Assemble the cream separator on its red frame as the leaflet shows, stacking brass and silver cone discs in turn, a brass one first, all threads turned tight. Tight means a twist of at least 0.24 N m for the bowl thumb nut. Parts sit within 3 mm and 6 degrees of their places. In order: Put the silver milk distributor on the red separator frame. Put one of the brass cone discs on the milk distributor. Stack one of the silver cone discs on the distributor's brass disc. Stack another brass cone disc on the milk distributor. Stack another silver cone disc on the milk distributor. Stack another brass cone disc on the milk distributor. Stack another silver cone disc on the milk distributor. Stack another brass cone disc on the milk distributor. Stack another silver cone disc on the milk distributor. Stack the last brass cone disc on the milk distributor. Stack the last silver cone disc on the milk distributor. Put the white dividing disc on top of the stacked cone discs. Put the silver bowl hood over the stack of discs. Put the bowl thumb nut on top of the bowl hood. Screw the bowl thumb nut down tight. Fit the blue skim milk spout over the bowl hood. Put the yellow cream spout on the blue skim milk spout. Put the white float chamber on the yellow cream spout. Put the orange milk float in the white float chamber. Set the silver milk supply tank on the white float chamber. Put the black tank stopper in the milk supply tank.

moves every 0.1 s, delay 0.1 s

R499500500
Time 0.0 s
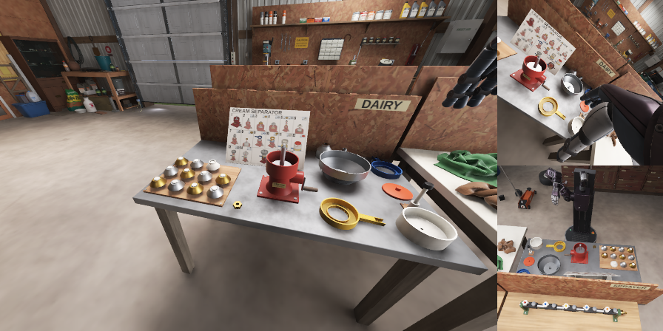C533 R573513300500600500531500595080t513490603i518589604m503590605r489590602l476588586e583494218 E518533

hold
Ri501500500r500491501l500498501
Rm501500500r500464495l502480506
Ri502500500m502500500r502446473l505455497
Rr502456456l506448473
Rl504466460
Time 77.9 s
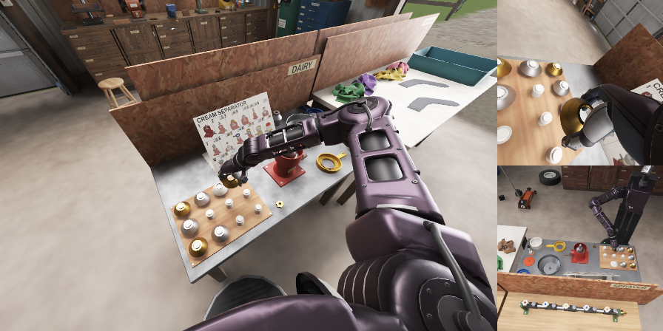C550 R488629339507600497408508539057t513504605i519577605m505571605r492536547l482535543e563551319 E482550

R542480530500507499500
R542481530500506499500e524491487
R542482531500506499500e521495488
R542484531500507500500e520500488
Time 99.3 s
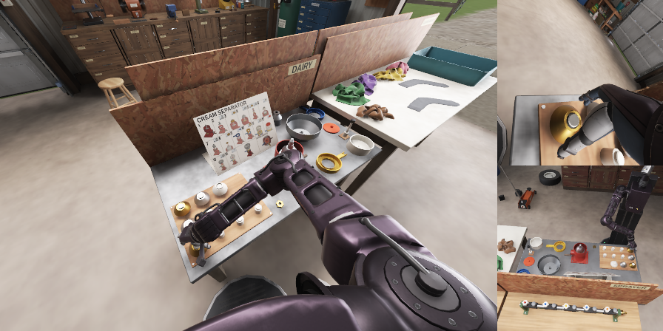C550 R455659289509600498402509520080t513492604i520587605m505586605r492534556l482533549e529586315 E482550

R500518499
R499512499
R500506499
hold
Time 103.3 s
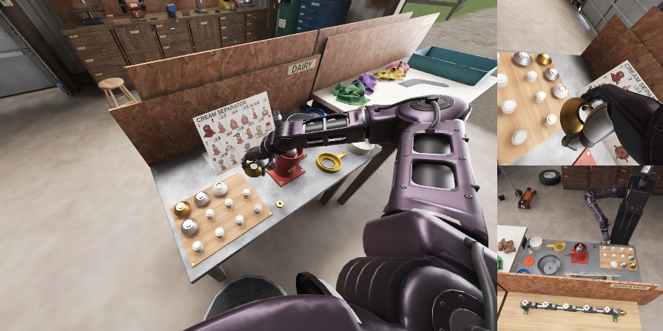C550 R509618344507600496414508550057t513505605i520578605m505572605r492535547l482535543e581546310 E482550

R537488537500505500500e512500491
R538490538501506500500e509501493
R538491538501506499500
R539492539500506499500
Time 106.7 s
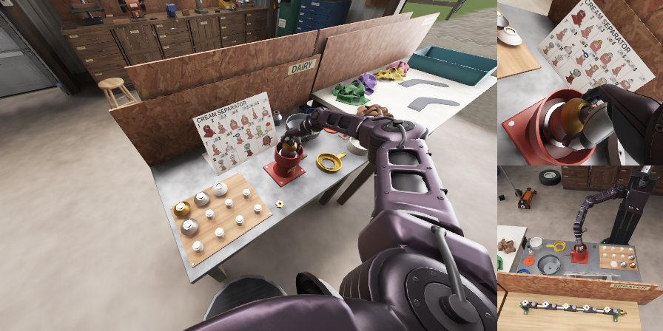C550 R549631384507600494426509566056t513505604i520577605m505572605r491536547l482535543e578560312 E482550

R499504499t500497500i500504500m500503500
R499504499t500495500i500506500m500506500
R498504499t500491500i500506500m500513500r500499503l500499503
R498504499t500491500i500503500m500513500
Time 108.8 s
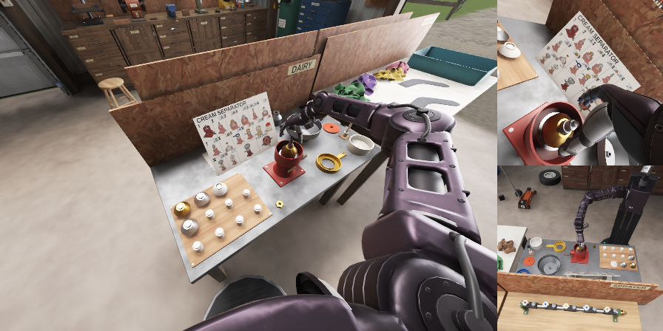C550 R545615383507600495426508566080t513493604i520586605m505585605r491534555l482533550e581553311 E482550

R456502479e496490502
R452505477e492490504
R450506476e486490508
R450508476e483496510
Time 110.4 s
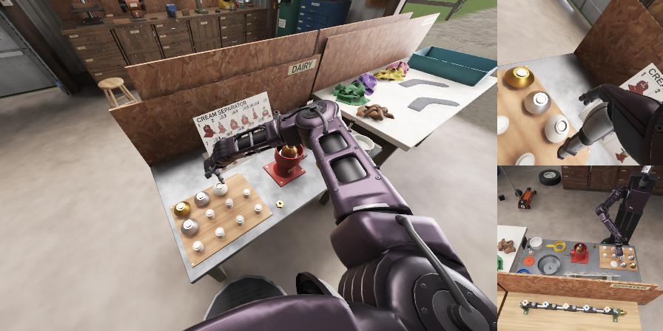C550 R466636346506600494426509567080t513492604i520587605m505587605r491534555l482533550e541556323 E482550

R462532482e461527493
R468534485
R480530490
R491523495
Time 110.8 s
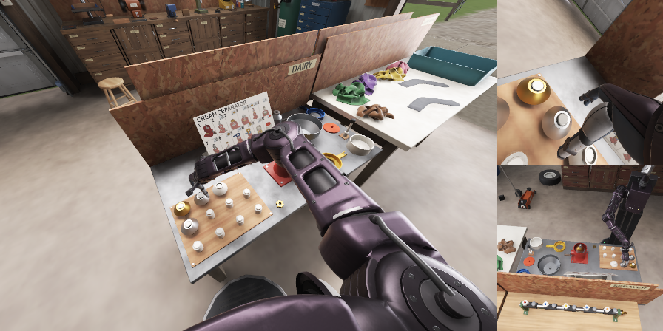C550 R451650339507600494426509567080t513492604i520587605m505587605r491534555l482533550e524568320 E482550

R498513497
hold
hold
hold
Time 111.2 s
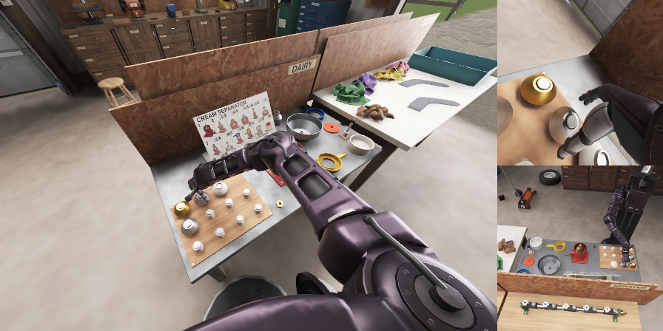C550 R450654338506600494426509567080t513492604i520587605m505587605r491534555l482533550e521573319 E482550

hold
hold
R500500500
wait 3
R500508499
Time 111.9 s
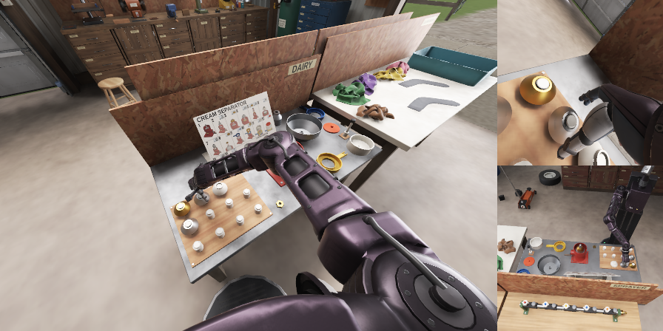C550 R450655339506600494426509567080t513492604i520587605m505587605r491534555l482533550e521573319 E482550

R500517500
R500522500e498521492
R500521499
R500517499
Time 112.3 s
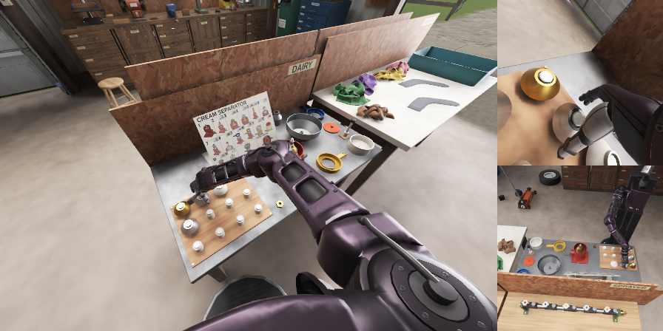C550 R450662339506600494426509567080t513492604i520587605m505587605r491534555l482533550e521579317 E482550

R500512499
hold
R500501499
hold
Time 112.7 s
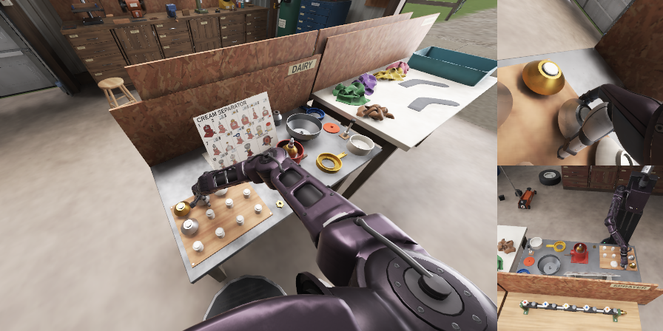C550 R450666339506600494426509567080t513492604i520587605m505587605r491534555l482533550e519583314 E482550

Rt500507500i500495500m500494500
R499500499t500514500i500489500m500488500
Ri500489500m500499500
Rt500512500i500490500m500501500
Rt500502500i500501500m500498500
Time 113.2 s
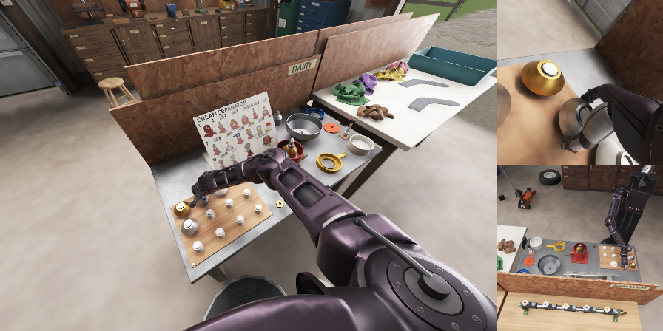C550 R450666339506600494426508567066t513502604i520577605m505586605r491534555l482533550e519583314 E482550

Rt500506501i500499501m500494501r500500499l501500499
Rt501511501i499497501m500491501r500500497l501500498
Rt501512501i499494501m500491501
Rt501512500i499494500l501500498
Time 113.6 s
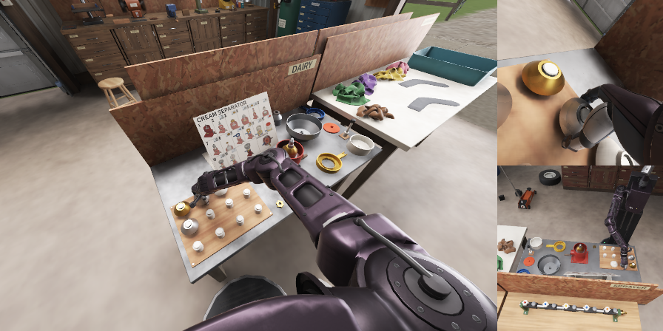C550 R450666339506600494426508567065t513504605i520578606m505586605r491534554l482533549e519583314 E482550

Rr500500498l501500498
Rm500491500r500500498
Rr500500498l500500498
hold
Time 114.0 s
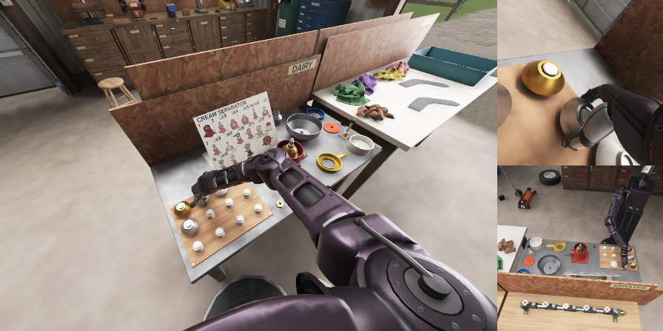C550 R450666339506600494426508567063t513505605i520577605m505586605r491534551l483533547e519583314 E482550

R501498498r500500498l500500498
R501491498
R500483499
R500478500t500512499i500491500m500495500r500501498l500501499
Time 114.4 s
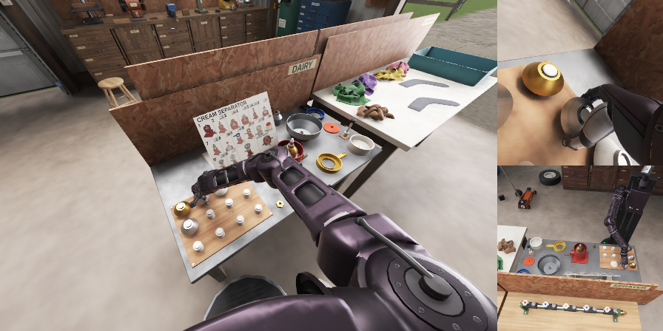C550 R450664339506600494426508567059t513506605i520577605m505578605r492534549l482533545e520582315 E482550

R502475500
R508467503
R516460507e522469513
R527458512e530465513
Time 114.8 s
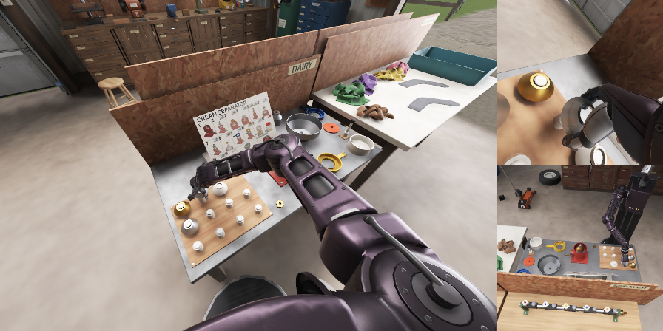C550 R454650340506600494426508567057t513506604i521575605m505575605r492535548l482534544e527572320 E482550

R535461515
R541465517
R544468518
R545472519500499499500e540474499
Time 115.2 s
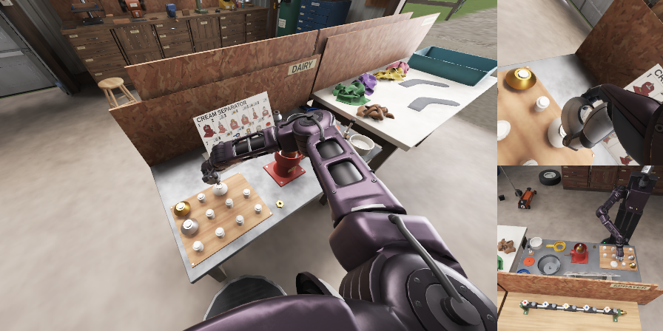C550 R468636347506600494426508567057t512506604i521575605m505575605r492535548l482534544e540562323 E482550

R546474520t502512500r500501499l500501499e539475496
R546476520
R547478520
R548480521
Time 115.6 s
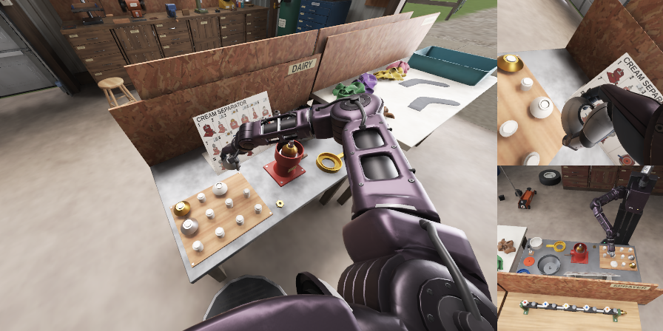C550 R488625356506600495426508566056t513506605i521576605m505575605r492535547l482535543e557552321 E482550

R549481522e532489488
R549483521e530492487
R549484521e526497488
R550485521
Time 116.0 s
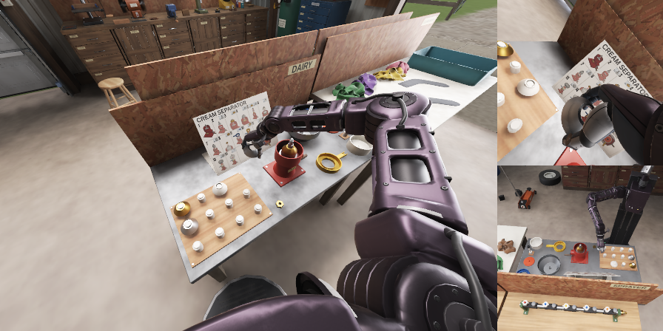C550 R511617367506600494426509566056t513506605i521576605m505575605r492536547l482535543e574548315 E482550

R550486521
R550489521500500499500
R549492522
R549495521
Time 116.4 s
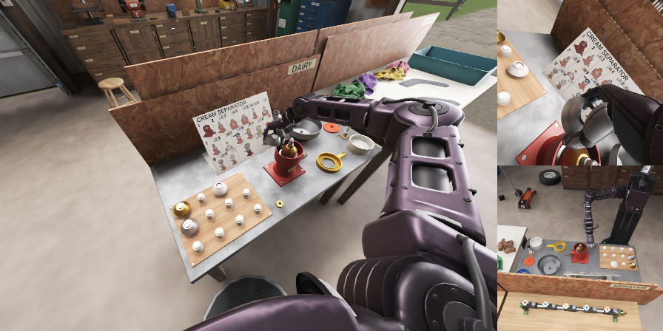C550 R533612376507600494426509566056t513506605i521576605m505575605r492536547l482535543e582550310 E482550

R546499520e501506499
R533505514
R520510509
R509507503
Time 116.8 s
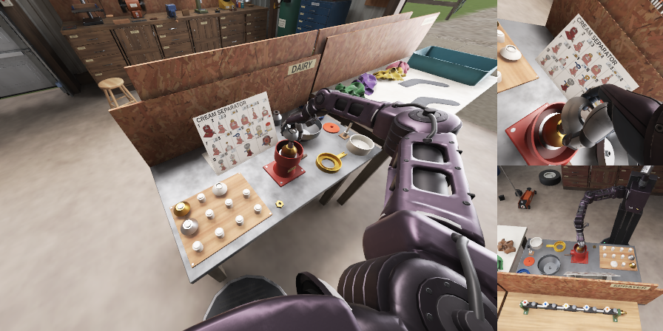C550 R547614383506600494426509566056t513506605i521576605m505575605r492536547l482535543e582552310 E482550

hold
R500499499
Rt502512499i498492501r500501500
hold
hold
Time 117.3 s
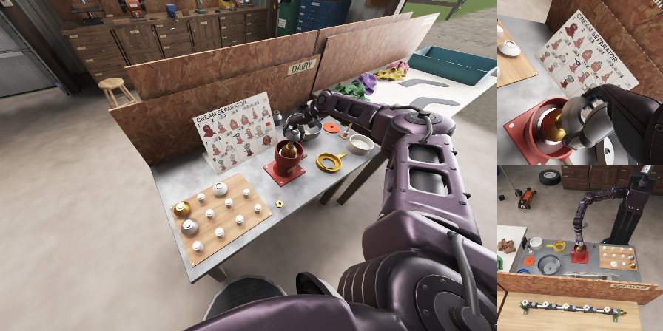C550 R549615384507600494426509566057t513506605i520576605m505575605r492536547l482535543e582554310 E482550

hold
hold
hold
R498499498
hold
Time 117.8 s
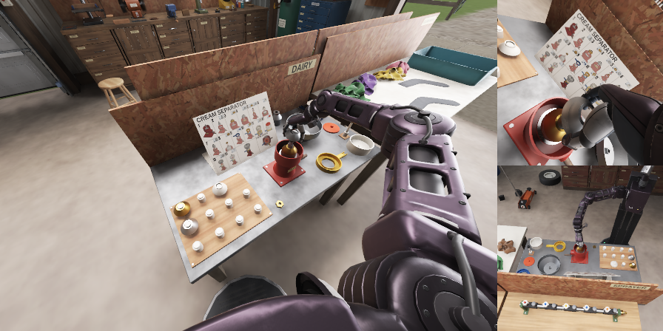C550 R549615384507600494426509566057t514506604i519577605m505575605r492536547l482535543e582554310 E482550

Rt500511500
hold
hold
R498508499
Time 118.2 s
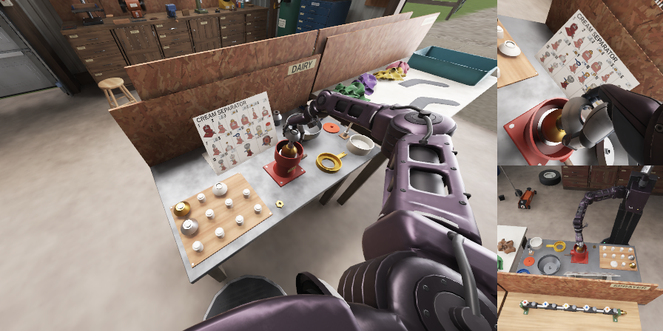C550 R549615383507600494426509566057t513506605i519576605m505575605r492536547l482535543e582554310 E482550

R497519499
R498525499
R499525499
R499521499
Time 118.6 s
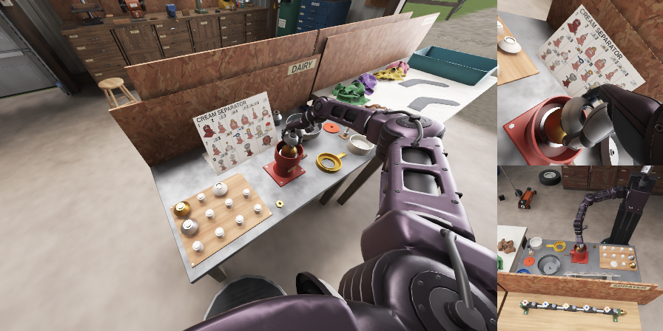C550 R548622383507600494426509566057t513506605i519576605m505575605r492536547l482535543e580557311 E482550

R499515499t500509500i500493501
R499510498t500503500i500498500
R499505499t500499500i500501500m500501500
R499503499t500497500i500503500m500504500
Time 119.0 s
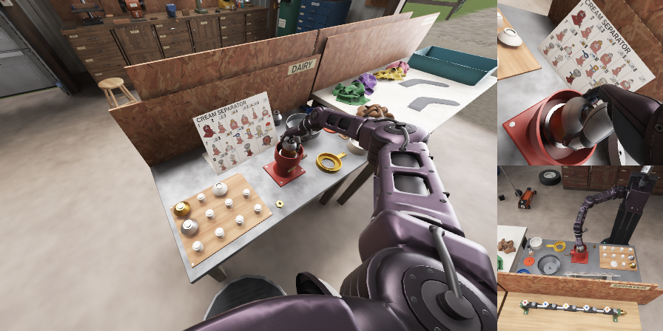C550 R548630383507600494426509566058t513505605i520577605m505575605r492536547l482535543e578562312 E482550

R498504499t500495500i500505500m500506500
R498504499t500488499i500510500m500510500r500498502l500499503
R498504499t500490499i500506500r500499502
Rt500494500r500498505l501498505
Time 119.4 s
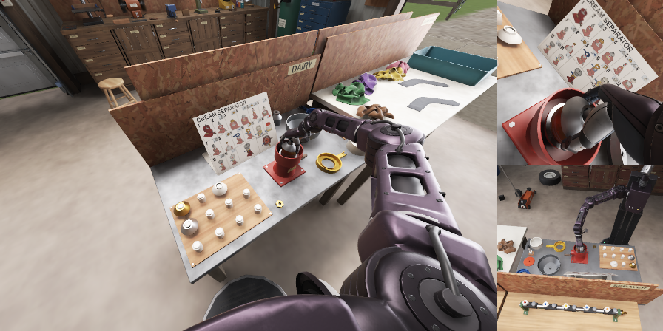C550 R548632384507600494426509566071t513499605i520584605m505581605r492536548l482535543e578563312 E482550

Rr500500504l500500503
Rr500499503
Rr500500502l500500501
Rl500500501
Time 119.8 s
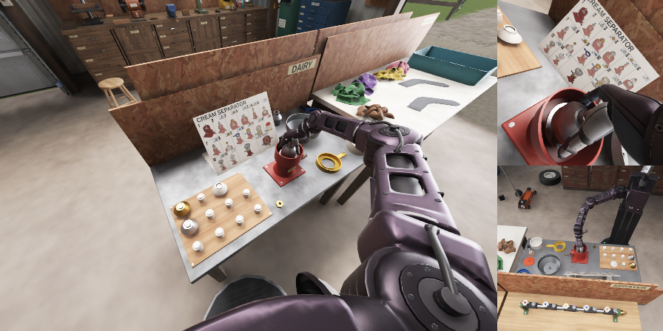C550 R547632384507600494426509566078t513493604i520582606m505586605r492534553l482534548e577563312 E482550

Rr500500502l501499502
R499497498
R499489498
R500480499r500500501
R499475499e504484500
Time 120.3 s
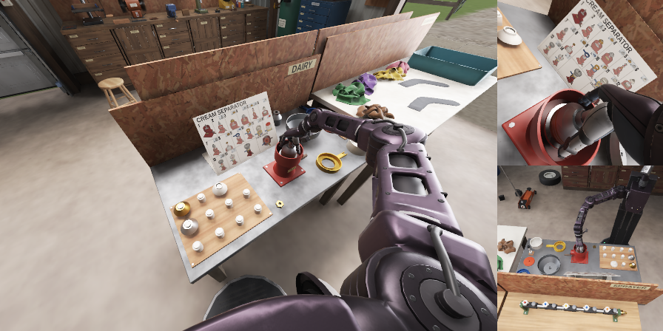C550 R547629383507600494426509566078t513493604i520582606m505586605r492534555l482533550e578562312 E482550

R499474499
R499474499
R498475498
R492480495500499500500
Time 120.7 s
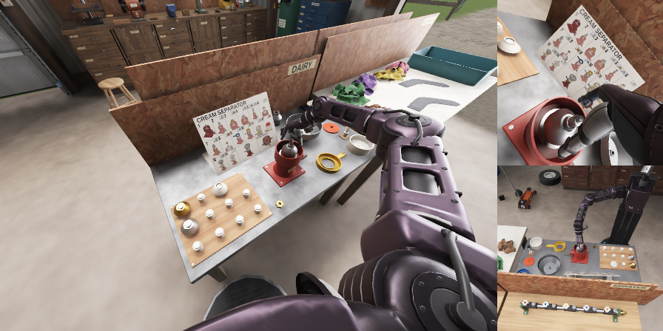C550 R547618384507600494426509566078t513493604i520582606m505586605r492534555l482533550e581555311 E482550

R483487490500497500500t500499500i500504499
R469494484500496500500
R457499479500495500500
R450503475499494500500
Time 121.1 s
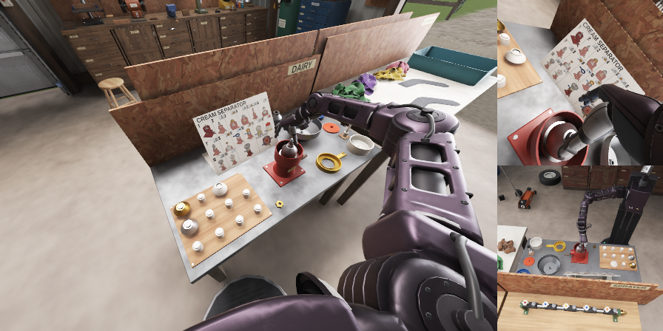C550 R535615378507600495422509562080t513492604i520586605m505586605r492534555l482533550e581552310 E482550

R448505474500494500500e488492506
R449506474500494500500
R450506475500494500500
R450508475500494501500
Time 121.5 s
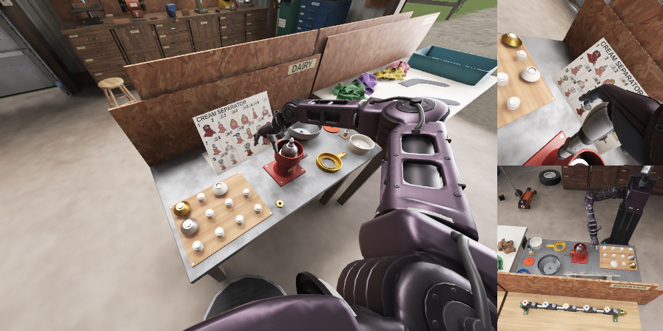C550 R516616368508600495418509556080t512492604i520586605m505586605r492534555l482533550e577549313 E482550

R450509474500494501500e474498513
R450510474499494500500
R449510474500494500500
R450511475500494500500
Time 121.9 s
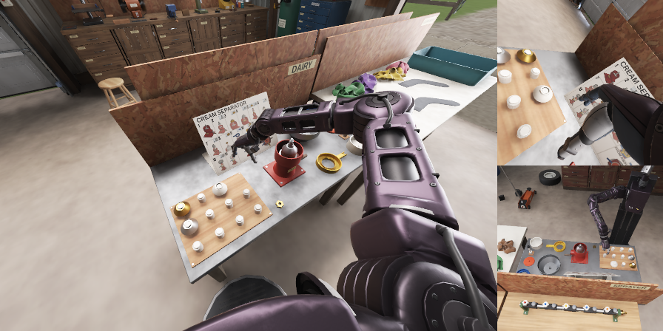C550 R495621358509600495413510548080t512492604i520586605m505586605r492534555l482533550e566549318 E482550

R451512475500494501500e464505510
R451513475500494501500
R451514475500494500500
R451515475500494500500
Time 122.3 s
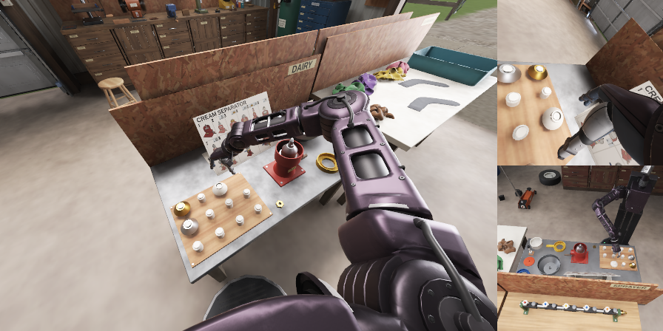C550 R474627347509600496409509540080t512492604i520586605m505586605r492534555l482533550e551551322 E482550

R451516475500494501500e458511501
R452518475501494501500
R453520476501494500500
R454522477500494500500
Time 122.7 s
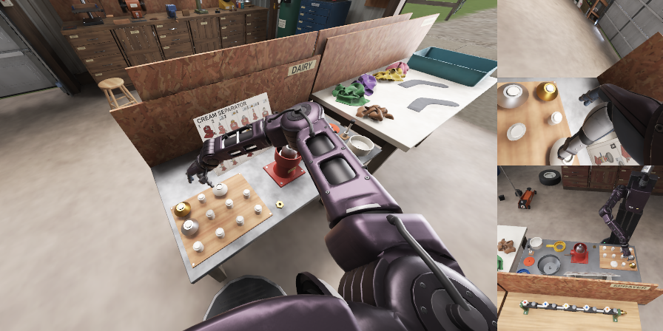C550 R453635337509600497406509532080t512492604i520586605m505586605r492534555l482533550e533557323 E482550

R455525477500494500500
R459530479501495501500
R466532483501495501500
R478529489501496501500
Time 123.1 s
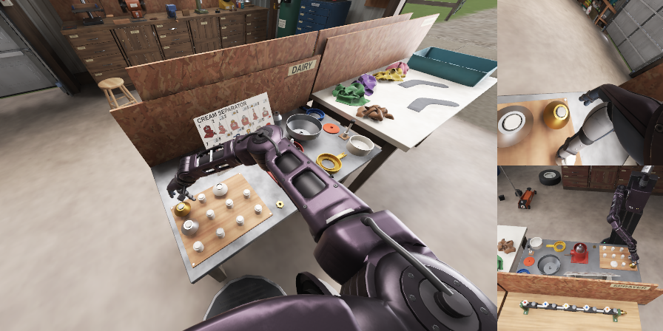C550 R436647328509600497403509524080t512492604i520586605m505586605r492534555l482533550e515568318 E482550

R489523494501497500500
R497514498e496516494
hold
hold
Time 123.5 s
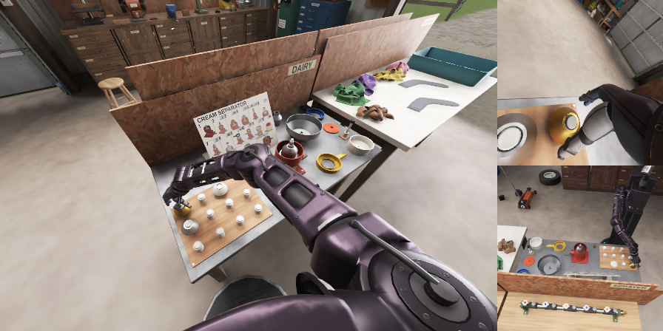C550 R431655326509600498403510520080t512492604i520586605m505586605r492534555l482533550e507577312 E482550

hold
hold
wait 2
R501500500
hold
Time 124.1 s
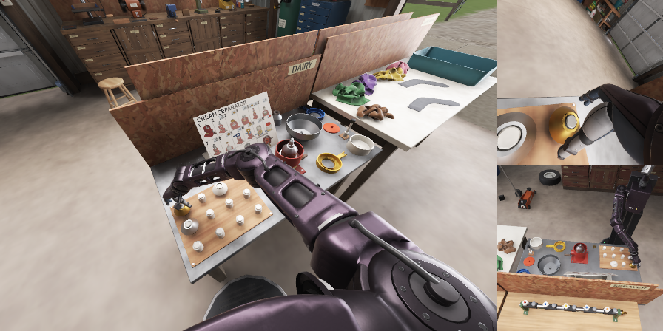C550 R431654326509600498403509520080t512492604i520586605m505586605r492534555l482533550e508577312 E482550

hold
hold
R499509499500500501500
R499518500e499521490
R499522500e498526487
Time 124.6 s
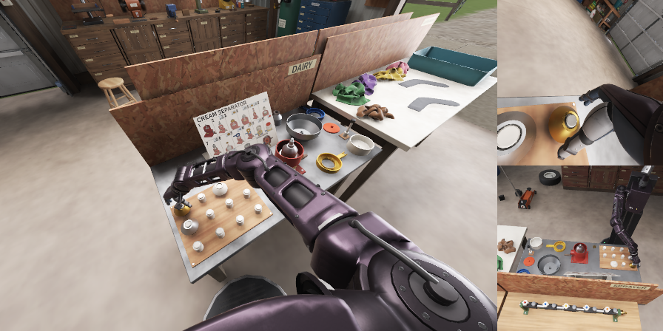C550 R431657326508600498402508520080t512492604i520586605m505586605r492534555l482533550e508582310 E482550

R500522500e497524486
R500517499e497518488
R500512499e497512491
R500507499
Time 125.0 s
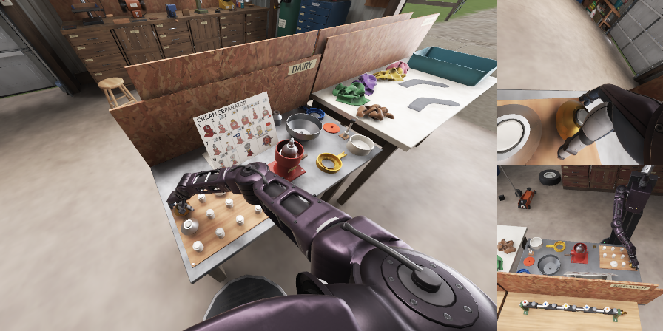C550 R431666326508600498402509520080t512492604i520586605m505586605r492534555l482533550e506590305 E482550

hold
Rm500501500
Rt500507500i500496500m500494500
Rt500513500i500489500m500488500
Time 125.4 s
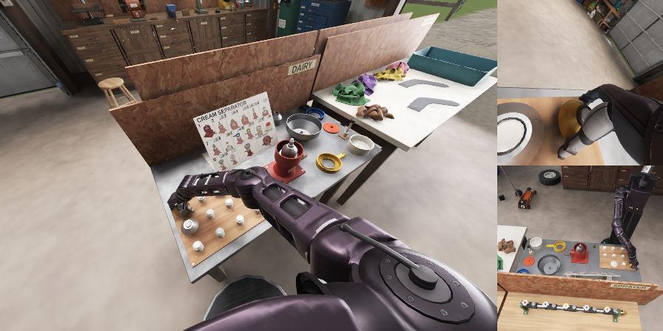C550 R431666327508600498402508520080t513492604i520586605m505585605r492534555l482533550e506590305 E482550

Rt500513500i500489500m500487500
Rt500511500i500490500m500487501
Rt500503500i500501500m501500500
Rt500507500i500499500m500502500r500500499l500500499
